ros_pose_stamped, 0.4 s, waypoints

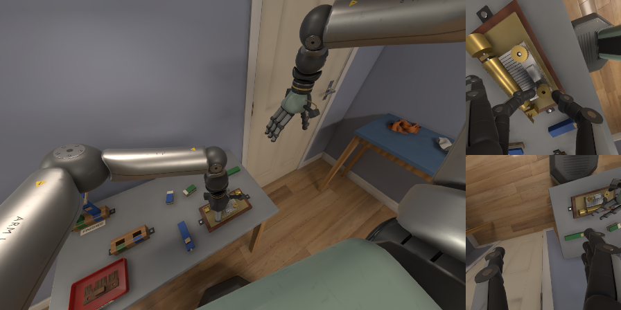R 502 -379 351, 0 0 -100, 0 100 0, 126, tips 0 -75 145, 23 74 147, 0 74 147, -23 74 147. L 418 -77 67, -1 0 -100, -92 39 1, 25, tips 0 23 144, 23 -99 133, 0 -20 146, -23 -103 129. Base. Camera 132 -30 695, 66 -23 -71, -34 -94 0
right_pose: {position: {x: 0.5018, y: -0.3794, z: 0.3505}, orientation: {x: 0.000, y: -1.000, z: -0.001, w: 0.001}}
right_gripper: {position: 0.1261}
right_thumb: {thumb_x: 0.0000, thumb_y: -0.0753, thumb_z: 0.1451}
right_index: {index_x: 0.0230, index_y: 0.0736, index_z: 0.1467}
right_middle: {middle_x: 0.0000, middle_y: 0.0736, middle_z: 0.1467}
right_ring: {ring_x: -0.0230, ring_y: 0.0736, ring_z: 0.1467}
left_pose: {position: {x: 0.4183, y: -0.0768, z: 0.0671}, orientation: {x: 0.551, y: -0.834, z: -0.003, w: 0.002}}
left_gripper: {position: 0.0255}
left_thumb: {thumb_x: 0.0000, thumb_y: 0.0228, thumb_z: 0.1443}
left_index: {index_x: 0.0230, index_y: -0.0988, index_z: 0.1325}
left_middle: {middle_x: 0.0000, middle_y: -0.0204, middle_z: 0.1464}
left_ring: {ring_x: -0.0230, ring_y: -0.1027, ring_z: 0.1290}
base: {forward: 0.0000, left: 0.0000, turn_left: 0.000}

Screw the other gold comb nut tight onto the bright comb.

right_pose: {position: {x: 0.5018, y: -0.3793, z: 0.3505}, orientation: {x: 0.000, y: -1.000, z: -0.001, w: 0.000}}
left_pose: {position: {x: 0.4186, y: -0.0777, z: 0.0674}, orientation: {x: 0.544, y: -0.839, z: 0.000, w: -0.001}}
left_gripper: {position: 0.0153}
left_thumb: {thumb_x: 0.0000, thumb_y: 0.0173, thumb_z: 0.1453}
left_index: {index_x: 0.0230, index_y: -0.1033, index_z: 0.1285}
left_middle: {middle_x: 0.0000, middle_y: -0.0166, middle_z: 0.1465}
left_ring: {ring_x: -0.0230, ring_y: -0.1026, ring_z: 0.1294}
base: {forward: -0.0002, left: -0.0001, turn_left: 0.000}
